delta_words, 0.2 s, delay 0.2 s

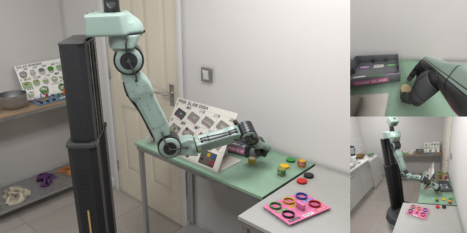R 352 830 1778, -19 87 46, 93 1 36, 24, tips 20 26 149, 20 87 150, 8 52 89, -14 48 80. Base. Camera 891, -1 33 94, 100 4 0

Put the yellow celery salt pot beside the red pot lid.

R left 1 down 24 away 4 tipaway 0 open 1t500499500i500500500m500500500r500500500 B500500500
